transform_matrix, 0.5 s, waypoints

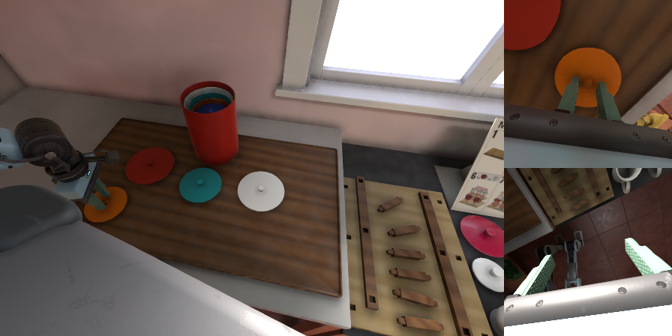R 328 -302 317, 0 0 -100, 1 -100 0, 110. L 317 503 32, 0 0 -100, -86 -50 0, 27. Base. Head 24 52. Camera 200 31 544, 56 25 -79, 41 -91 0
right matrix: 1.000 0.008 0.004 0.328 0.008 -1.000 0.001 -0.302 0.004 -0.001 -1.000 0.317; gripper: 0.110
left matrix: 0.502 -0.865 0.001 0.317 -0.865 -0.502 -0.001 0.503 0.001 -0.001 -1.000 0.032; gripper: 0.027
base: 0.000 0.000 0.000
head: 0.419 0.905

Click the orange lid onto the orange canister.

right matrix: 1.000 0.000 0.001 0.328 0.000 -1.000 0.000 -0.302 0.001 0.000 -1.000 0.317
left matrix: 0.503 -0.864 -0.002 0.317 -0.864 -0.503 0.000 0.503 -0.001 0.002 -1.000 0.026; gripper: 0.009
head: 0.419 0.903
